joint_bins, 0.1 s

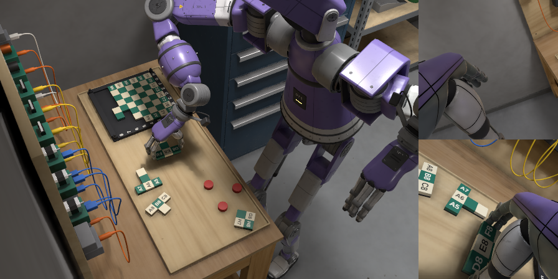R joints 96 60 -116 132 22 -76 108, 392 -213 57, 1 0 -100, 96 -28 1, 78, tips 15 0 124, 24 94 125, 7 94 125, -10 43 56. L joints 84 108 -26 124 106 -85 24, 302 385 433, 0 0 -100, -100 0 0, 96, tips 15 12 123, 21 -106 124, 4 -106 125, -13 -107 122. Torso joints 497. Base. Camera 914 570 1260, -42 -47 -77, -76 65 2

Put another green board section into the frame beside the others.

129 134 131 123 136 122 136 169 128 128 128 128 128 128 128 128 128 128 128 128 128 128 128 128 128 128 128 255 128 128 128 128 128 128 128 128 128 128 128 128 128 128 128 128
